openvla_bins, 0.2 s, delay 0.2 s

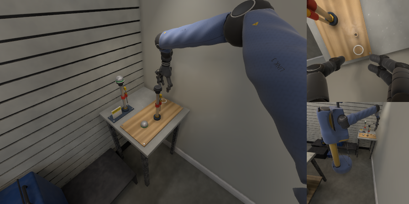R 85 -118 961, 0 76 65, -49 -57 67, 65, tips 0 -48 175, 15 39 169, -15 39 169. Base. Head 11 40. Camera 1462, 0 -76 -65

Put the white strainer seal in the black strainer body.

129 147 144 128 128 128 94 128 131 122 128 130 129 128 130 129 128 128 128 128 128
